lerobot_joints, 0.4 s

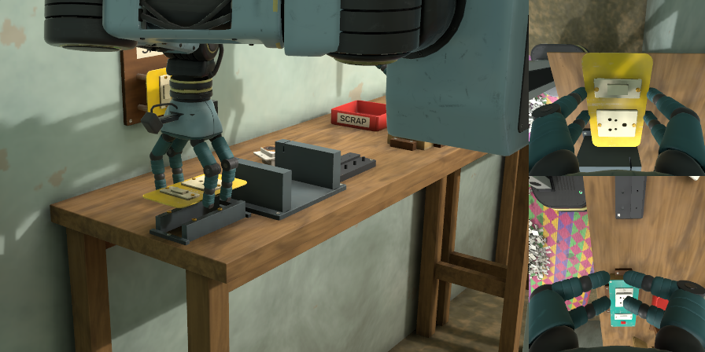R joints 104 91 -105 108 -90 89 -163, 397 -430 143, 0 0 -100, 100 0 0, 14, tips 19 -15 109, 19 15 109, -19 15 109, -19 -15 110. L joints 91 29 -104 100 -93 77 71, 447 95 62, 0 1 -100, 100 0 0, 75, tips 19 46 131, 19 -46 131, -19 -46 131, -19 46 131. Torso joints 674. Base. Camera -311 898 434, 59 -75 -31, -79 -62 0
{"right_j1.pos": 103.6, "right_j2.pos": 90.6, "right_j3.pos": -104.7, "right_j4.pos": 107.7, "right_j5.pos": -89.8, "right_j6.pos": 88.6, "right_j7.pos": -162.9, "right_grip.pos": 12, "right_thumb_x.pos": 18.6, "right_thumb_y.pos": -15.0, "right_thumb_z.pos": 109.3, "right_index_x.pos": 18.6, "right_index_y.pos": 14.9, "right_index_z.pos": 109.3, "right_middle_x.pos": -18.6, "right_middle_y.pos": 15.1, "right_middle_z.pos": 109.2, "right_ring_x.pos": -18.6, "right_ring_y.pos": -15.4, "right_ring_z.pos": 109.5, "left_j1.pos": 90.5, "left_j2.pos": 29.4, "left_j3.pos": -104.5, "left_j4.pos": 100.4, "left_j5.pos": -92.8, "left_j6.pos": 77.1, "left_j7.pos": 71.3, "left_grip.pos": 67, "left_thumb_x.pos": 18.6, "left_thumb_y.pos": 45.6, "left_thumb_z.pos": 131.4, "left_index_x.pos": 18.6, "left_index_y.pos": -45.5, "left_index_z.pos": 131.3, "left_middle_x.pos": -18.6, "left_middle_y.pos": -45.6, "left_middle_z.pos": 131.3, "left_ring_x.pos": -18.6, "left_ring_y.pos": 45.6, "left_ring_z.pos": 131.3, "t1.pos": 673.6, "forward.pos": 0.0, "left.pos": 0.0, "turn_left.pos": 0.0}

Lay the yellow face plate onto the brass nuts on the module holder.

{"right_j1.pos": 103.6, "right_j2.pos": 90.6, "right_j3.pos": -104.7, "right_j4.pos": 107.8, "right_j5.pos": -89.8, "right_j6.pos": 88.6, "right_j7.pos": -162.9, "right_grip.pos": 12, "right_thumb_x.pos": 18.6, "right_thumb_y.pos": -15.0, "right_thumb_z.pos": 109.2, "right_index_x.pos": 18.6, "right_index_y.pos": 15.0, "right_index_z.pos": 109.2, "right_middle_x.pos": -18.6, "right_middle_y.pos": 15.6, "right_middle_z.pos": 109.4, "right_ring_x.pos": -18.6, "right_ring_y.pos": -15.4, "right_ring_z.pos": 109.6, "left_j1.pos": 89.8, "left_j2.pos": 29.7, "left_j3.pos": -104.7, "left_j4.pos": 100.4, "left_j5.pos": -93.6, "left_j6.pos": 76.0, "left_j7.pos": 71.2, "left_grip.pos": 54, "left_thumb_x.pos": 18.6, "left_thumb_y.pos": 38.4, "left_thumb_z.pos": 131.7, "left_index_x.pos": 18.6, "left_index_y.pos": -34.0, "left_index_z.pos": 131.6, "left_middle_x.pos": -18.6, "left_middle_y.pos": -35.0, "left_middle_z.pos": 131.7, "left_ring_x.pos": -18.6, "left_ring_y.pos": 34.8, "left_ring_z.pos": 131.6, "t1.pos": 673.6, "forward.pos": 0.0, "left.pos": 0.0, "turn_left.pos": 0.0}
